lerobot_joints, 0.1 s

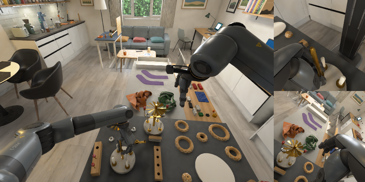R joints 66 57 -36 110 -121 96 -126, 538 -91 484, 0 0 -100, 100 0 0, 96, tips 17 -13 122, 29 106 123, 6 107 125, -18 107 121. L joints 46 42 -63 85 95 -85 -59, 445 152 118, -31 33 -89, 38 90 20, 9, tips 16 -33 123, 24 -56 124, 6 -59 125, -13 -40 59. Torso joints 844. Base. Camera 135 15 792, 78 14 -62, 17 -98 0
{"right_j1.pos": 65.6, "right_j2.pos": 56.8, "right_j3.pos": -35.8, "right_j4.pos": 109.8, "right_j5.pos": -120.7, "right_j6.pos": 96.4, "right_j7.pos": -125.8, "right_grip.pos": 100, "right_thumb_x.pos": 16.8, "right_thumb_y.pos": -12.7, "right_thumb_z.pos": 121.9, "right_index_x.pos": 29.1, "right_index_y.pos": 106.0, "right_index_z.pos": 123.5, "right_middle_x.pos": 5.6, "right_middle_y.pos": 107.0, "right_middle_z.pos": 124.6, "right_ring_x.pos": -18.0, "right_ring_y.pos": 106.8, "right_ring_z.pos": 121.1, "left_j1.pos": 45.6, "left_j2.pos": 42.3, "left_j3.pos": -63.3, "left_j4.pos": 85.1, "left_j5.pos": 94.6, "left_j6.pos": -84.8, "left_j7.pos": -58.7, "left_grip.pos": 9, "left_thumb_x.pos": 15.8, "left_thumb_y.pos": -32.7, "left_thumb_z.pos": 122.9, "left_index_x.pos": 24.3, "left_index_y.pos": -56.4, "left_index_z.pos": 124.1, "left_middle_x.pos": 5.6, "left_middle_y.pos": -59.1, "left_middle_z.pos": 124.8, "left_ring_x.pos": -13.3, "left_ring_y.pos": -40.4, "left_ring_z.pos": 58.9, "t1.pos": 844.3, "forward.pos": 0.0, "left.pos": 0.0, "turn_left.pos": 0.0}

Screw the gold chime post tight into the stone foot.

{"right_j1.pos": 65.6, "right_j2.pos": 56.8, "right_j3.pos": -35.7, "right_j4.pos": 109.7, "right_j5.pos": -120.6, "right_j6.pos": 96.5, "right_j7.pos": -125.9, "right_grip.pos": 100, "right_thumb_x.pos": 16.8, "right_thumb_y.pos": -12.7, "right_thumb_z.pos": 121.9, "right_index_x.pos": 29.1, "right_index_y.pos": 105.9, "right_index_z.pos": 123.5, "right_middle_x.pos": 5.6, "right_middle_y.pos": 107.0, "right_middle_z.pos": 124.6, "right_ring_x.pos": -18.0, "right_ring_y.pos": 106.8, "right_ring_z.pos": 121.1, "left_j1.pos": 51.0, "left_j2.pos": 37.7, "left_j3.pos": -70.1, "left_j4.pos": 83.4, "left_j5.pos": 91.7, "left_j6.pos": -92.6, "left_j7.pos": -74.6, "left_grip.pos": 0, "left_thumb_x.pos": 21.6, "left_thumb_y.pos": -65.7, "left_thumb_z.pos": 107.6, "left_index_x.pos": 23.4, "left_index_y.pos": -40.4, "left_index_z.pos": 117.1, "left_middle_x.pos": 5.6, "left_middle_y.pos": -40.7, "left_middle_z.pos": 114.7, "left_ring_x.pos": -13.3, "left_ring_y.pos": -40.9, "left_ring_z.pos": 57.8, "t1.pos": 843.6, "forward.pos": 0.1, "left.pos": 0.0, "turn_left.pos": 0.0}
